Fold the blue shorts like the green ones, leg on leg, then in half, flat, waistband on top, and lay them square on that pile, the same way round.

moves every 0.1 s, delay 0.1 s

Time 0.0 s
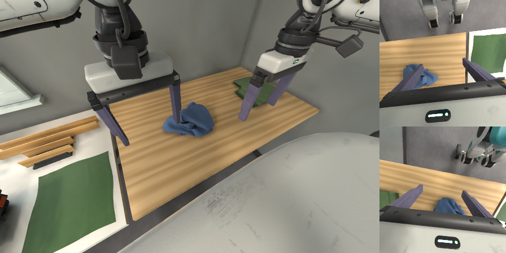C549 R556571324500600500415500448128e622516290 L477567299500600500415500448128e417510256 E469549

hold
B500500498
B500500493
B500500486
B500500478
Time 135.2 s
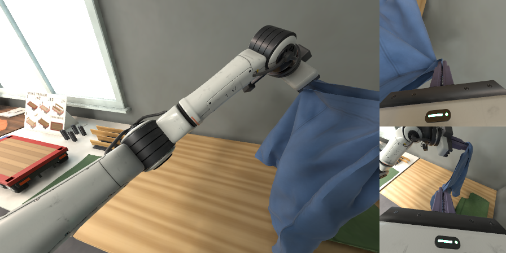C532 R576527281483565574598508516003e637535209 L590527355576535555460458582003e480545298 E510532

R481521505495501502500 L482523505500499506500
R479525505494500503500 L479527505500499507500
R477527506494500503500 L477528505500499508500
R476527506494501503500 L477529504499500508500
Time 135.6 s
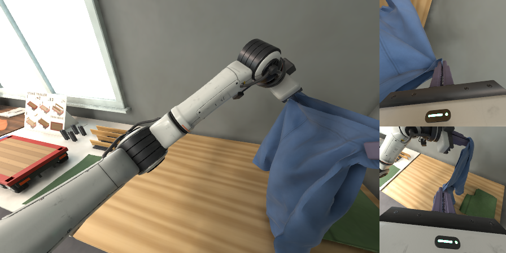C532 R568537283482570569598511514003e637534214 L583536357572541556462456581003e475551300 E510532

R475528506493501503500 L477530504499500508500
R476528505493501503500e495495523 L477529505499500508500
R476527505494501502500e495495524 L477529505498499508500
R476526506494500502500 L477529504497500507500
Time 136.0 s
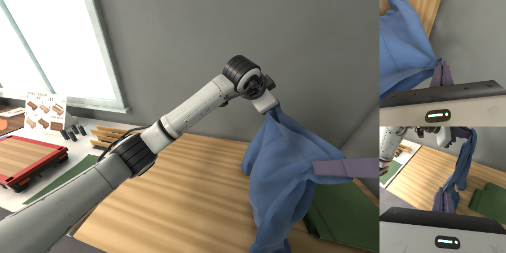C532 R557549286480576562598517511003e635532225 L573549359567549556467453582003e468557302 E510532

R476526507493500503500 L476529505497500507500
R480521506494500502500 L476528506498500507500
R490511502497500501500 L478526505498500507500
L487515502498500505500
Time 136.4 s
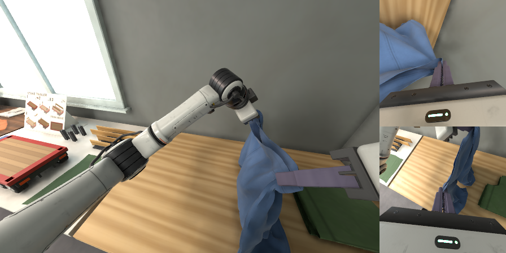C532 R547560288478581554597520509003e631531237 L562562361561558554472452583003e461562303 E510532

hold
hold
L500500500
hold
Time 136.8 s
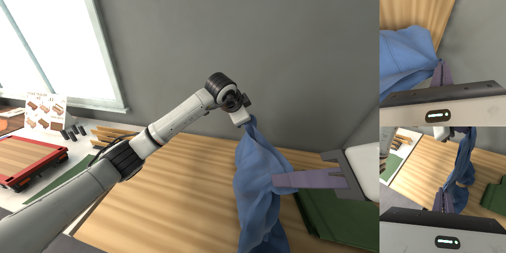C532 R547561288478582553597521509003e631531238 L559566362558562553474452584003e459562304 E510532

E498504
E490523
E477552
E467576
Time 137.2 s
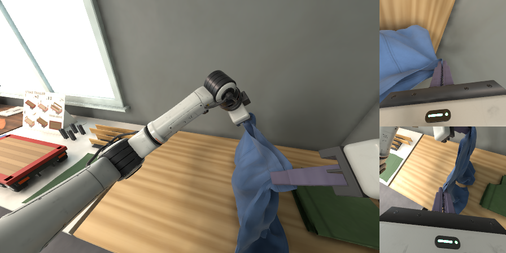C534 R546561289477582553597521510003e631531240 L557565363557562554473452584003e459562303 E509533

E464582
E472565
hold
hold
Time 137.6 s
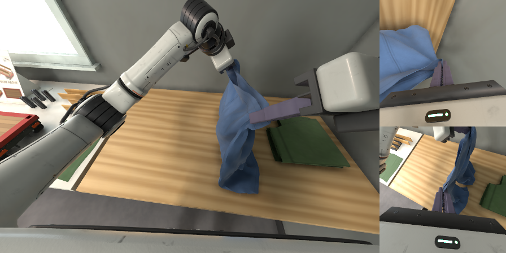C552 R537553297470582549595521524003e628523261 L537558372549562561461453579003e448554299 E501552

hold
hold
hold
hold
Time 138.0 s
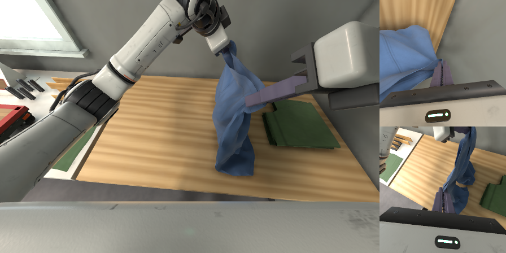C555 R535552299468582549594521526003e627522264 L534556374548562563459453578003e446553299 E500555

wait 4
R499500500 L500501500
R495505500499501500500 L496504500500500501500
R490512500497501500500 L492509500499500502500
R484518500495500500500 L487514501498500503500
R480522501494500500500 L484518501497500505500
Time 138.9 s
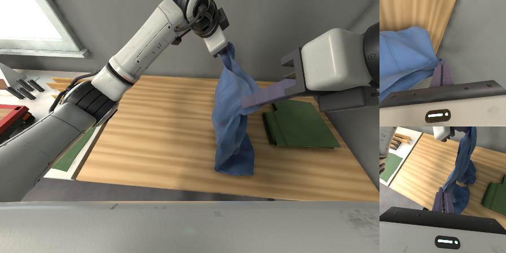C555 R533554299469583547594521525003e625522267 L532558374547563562460452578003e445554298 E500555

R477525500493501500500 L481521501497500506500
R475527500493501500500 L479523501497499505500
R475528500493501500500 L478524501496500505500
R475527500493501500500 L477523501496500506500
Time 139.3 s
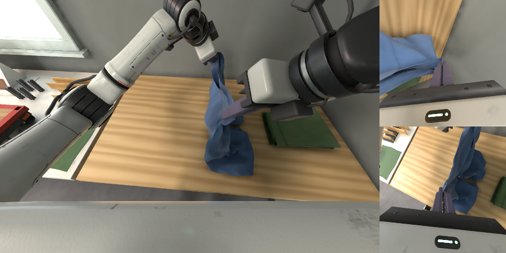C555 R523565299470587538595523522003e616524279 L524567374541569560463453580003e441557298 E500555

R474527500493501500500e477508520 L477523501496500506500e488501499
R474527500493501500500 L477524501497500506500
R474526500493500501500 L477524501496500506500
R474526500493501501500 L476524501496500506500
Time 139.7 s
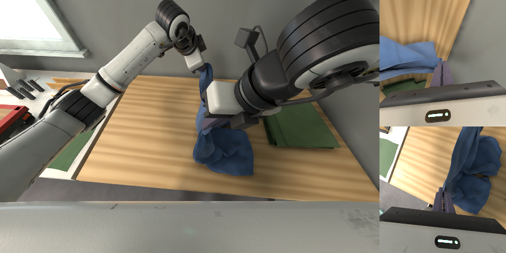C555 R511578299471591529595525518003e605528288 L514578375535575556467454583003e435559297 E500555

R474526500494501500500 L475524501496500506500
R473526500495502500500 L475526501496500506500
R473526501496502501500 L475527501495500506500
R473527501496502501500 L474527501495500506500
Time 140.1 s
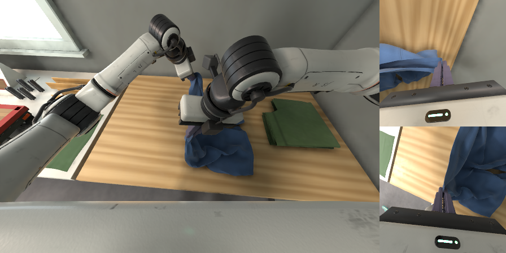C555 R500590299471594520596526513003e593535295 L503589375528582551471457585003e431561296 E500555

R474527501496502501500 L473526501495501506500
R473526501496502501500 L472527501495501506500
R472525501496502500500 L472527501496500506500
R473525502497502500500e473510505 L472526501496500506500
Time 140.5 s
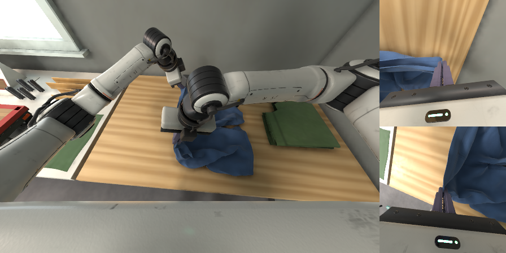C555 R487602300471595514596528509003e582542299 L491601376521587544476461589003e427563294 E500555

R472523501497502501500e474511503 L471524501495501507500
R471522501496502501500 L471523501495501507500
R471521501496502501500 L470521501496500506500
R470520501496502501500 L469521501495500506500
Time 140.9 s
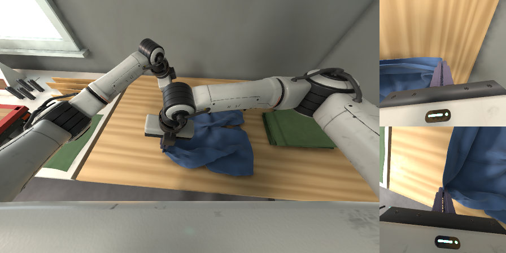C555 R475612300472595509596528504003e569548300 L478612376512592538480465592003e424564293 E500555

R468517501497502501500 L469519501495501505500
R468516502498502501500 L469516501495501503500
R467515502498502501500 L467515501495501503500
R466514501498502501500 L467514502495501503500
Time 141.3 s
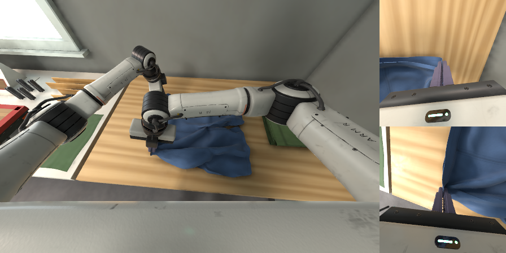C555 R461621301472596505596528500003e555553299 L465621376506595531483471594003e421564292 E500555

R467512501498502501500 L468512502496501503500
R469510502498501501500 L470511501496501503500
R475507501499501501500 L476508501497501502500
R482505501500501501500 L482505501498500502500
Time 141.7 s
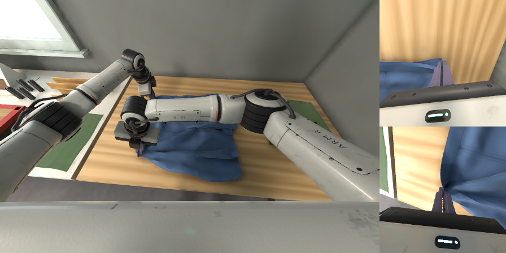C555 R447627302471596502596529497003e541557295 L451626377502597524486477596003e419563292 E500555

R491503501 L491502500499500501500
hold
R500500500 L500500500
hold
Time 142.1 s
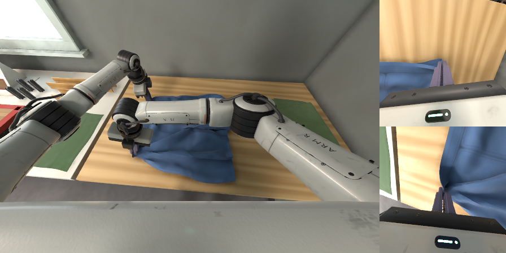C555 R442628302471596502596529496003e536557294 L446628377501598522487479597003e418563292 E500555

hold
hold
R500500500500500500536 L500500500499500500537
hold
hold
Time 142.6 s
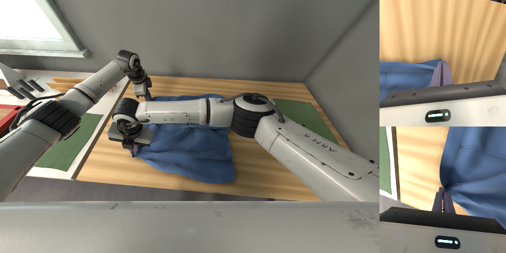C555 R442628302471596502596529496003e536557294 L446628377501598521487479597003e419562292 E500555

hold
hold
hold
hold
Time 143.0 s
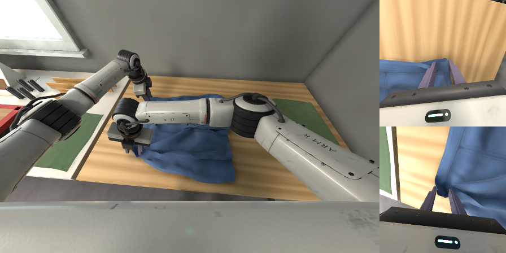C555 R442628302471596502596529496039e536557294 L446628377501598521487479597040e419562292 E500555

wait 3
R495498501499500501505 L501500506500500500504
R491497501499500502512 L501499511500500500511
R491494500500500502500 L501496512
R493491500500499502514 L501493511501500500513
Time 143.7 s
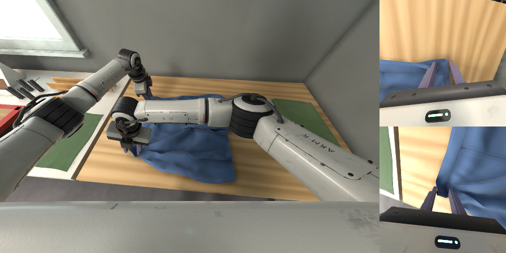C555 R440627302469595501595531495039e535557293 L446628379501598521487480597040e422561294 E500555

R496488500 L501488507
R499485500501498500503 L499485504500500501503
R500481500 L499481502
R501478500501498500500 L499478501
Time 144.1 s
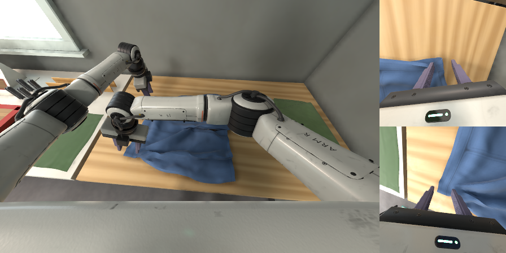C555 R438622302468595501595532497056e534555294 L446623383501598521487479597056e425557296 E500555

R502477500501497500500 L498475501
R502476500501498500504 L498475501500500500504
R502480500500498500500 L498479501
R502485500 L498484500
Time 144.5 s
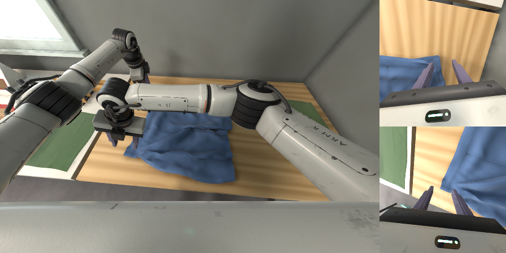C555 R439612302468595502595532501060e535550295 L445612383501598521487479597060e424552297 E500555

R501492500 L499491500
L500497500
hold
hold
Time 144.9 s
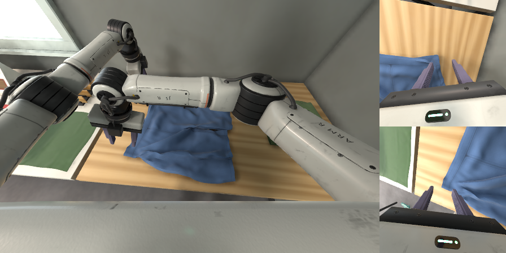C555 R439608302468595501595532502060e536548296 L445608383501598521487479597060e423550297 E500555

R509498499501498499500
R519495499502495498500
R529492499502492498500
R536489498502490497500
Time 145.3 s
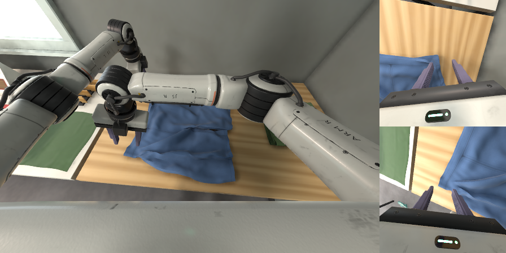C555 R445606302469595501595530508060e539547297 L445608383501598521487479597060e424550297 E500555

R541488497502488496500
R543489496502487496500
R544489496502487496500
R544489496503487495500
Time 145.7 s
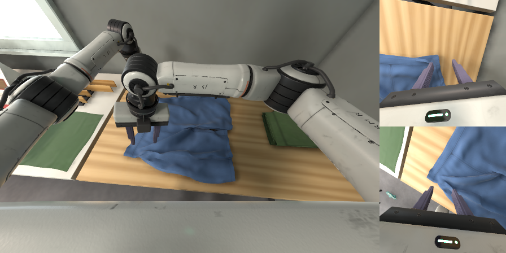C555 R463601300474596500593525526060e553544301 L445608383501598521487479597060e424550297 E500555

R543491495503487495500
R542492495502487495500
R541493495502488495500
R540494496502488496500
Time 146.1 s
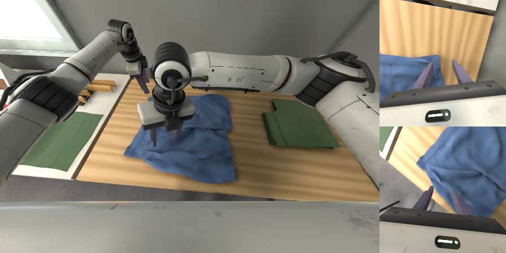C555 R482597299480598500588518545060e568540301 L445608383501598521487479597060e423550297 E500555

R540496495502487496500
R539498495502487495500
R537499495502486496500
R536500494501485497503
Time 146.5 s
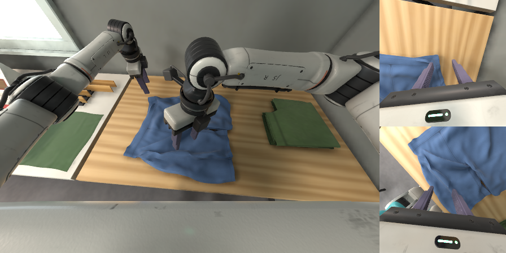C555 R499595296485599501578511562060e582538299 L445608383501598521487479597060e423550297 E500555

R536500494501485497500
R536500493501485497500
R535501492500484497500
R534501491500484497505
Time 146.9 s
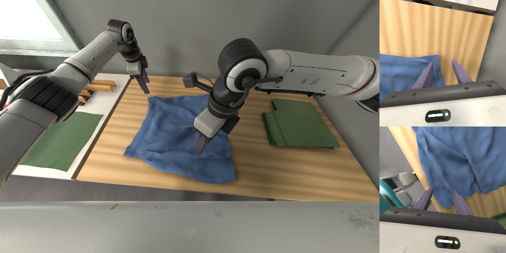C555 R515595294489599500561507579063e595538294 L445608383501598521487479597060e424550297 E500555

R534500491501485497500
R533500490501485497500
R532500490500485497500
R532500490500485497503
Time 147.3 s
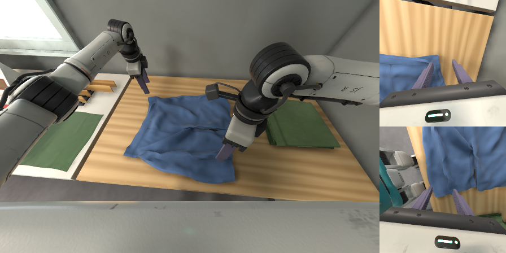C555 R530596289493600499541504591065e608538287 L445608383501598521487479597060e423550297 E500555

R532500489501485497500
R530500489501485497500e523495478
R527500489500485497500
R524500490500487497500
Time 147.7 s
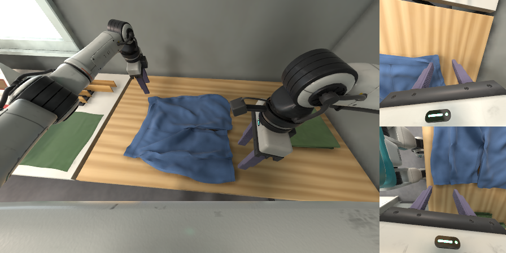C555 R543596285497600500519501598068e619537277 L445608383501598521487479597060e423550297 E500555

R520501492501490498500
R515500494501493498500
R507500497500496499500
R502500500
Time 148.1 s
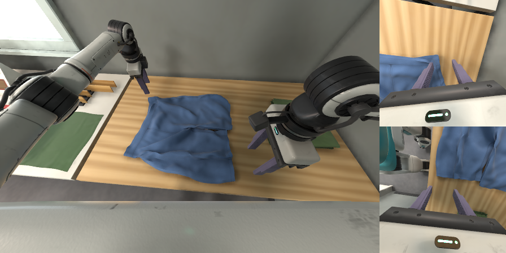C555 R551596282499600501505500600068e625537269 L445608383501598521487479597060e423550297 E500555

hold
hold
R497500508501503500504 L501500499500502501503
R494500517501506501510 L501500499500506502509
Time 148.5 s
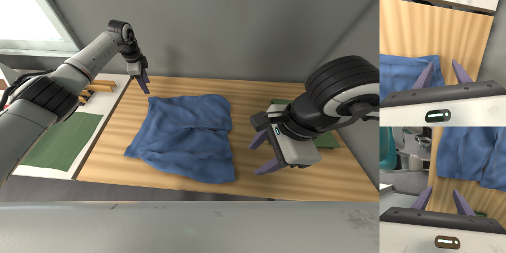C555 R551596282499600500505500600068e625537268 L445608383500598521488479597060e424550297 E500555

R492501525502509502500 L501501498501510502500
R491501531503511502516 L502500497501512503516
R489502535504513503500 L504500496501513504500
R488503537504514503506 L505500497501515505508
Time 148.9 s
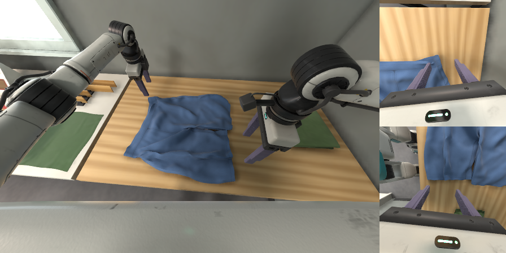C555 R548596294497600504520497598084e623538272 L446608382500597522504478597076e422551297 E500555

R489504538504515503500 L504501496501515505500
R489504538505515503506e490502511 L505500496501515504507
R489504537505514504500e490501510 L505500495501515504500
R488505537505514504507e489501511 L506501495501515504507
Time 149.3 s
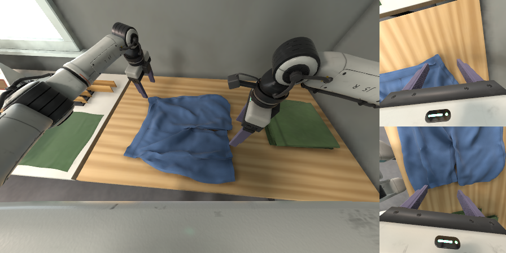C555 R542598311494599511541493591096e618539278 L448609381498597525528477593091e420552296 E500555

R489506536505515503500e487503512 L506502495500515505500
R490506536505515503506 L507501496500515505508
R490506535505514504500 L507500496501515504500
R490507535505514503506 L507502495501515504507
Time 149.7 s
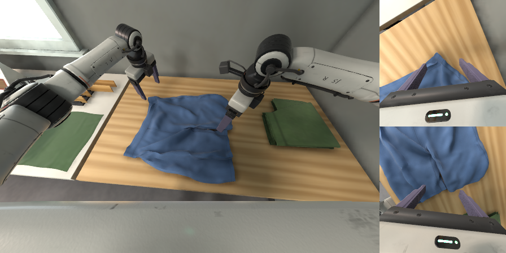C555 R538601327492598518561490579109e612540283 L451609378497596526550479584106e418553295 E500555

R489507535505514503500 L507502494501515504500
R490508534505514503506 L507502494501515504507
R491508533505515503500 L508501495501515504500
R491508533504515504507 L508501495501515505508
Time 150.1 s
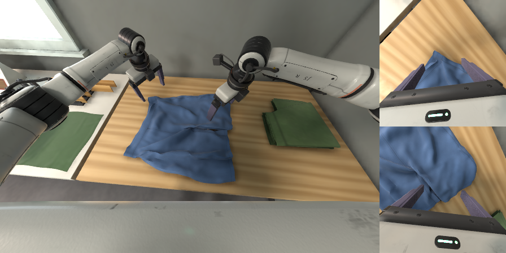C555 R533604342493596526577489563121e605543288 L454609376497596529570482569120e416554294 E500555

R490509533504514504500 L508502494501515505500
R491509533505514503500 L508503494501515504500
R490510534505513504500 L509504494500515505500
R489511536504512505500 L511506492500515506500
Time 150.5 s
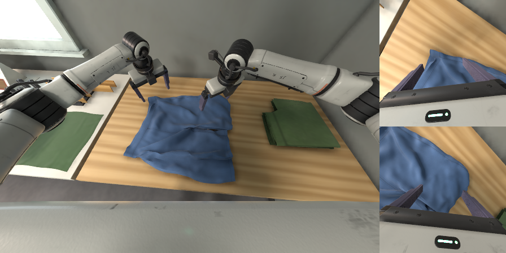C555 R529608357494594533590490543128e596546293 L458610373497595531585486551128e414554294 E500555

R489513537503511505500 L514509491501515506500
R489515536503511505500 L513512491501514506500
R490517531504511505500 L511516492500514506500
R493520523504510505500 L509518494500514505500
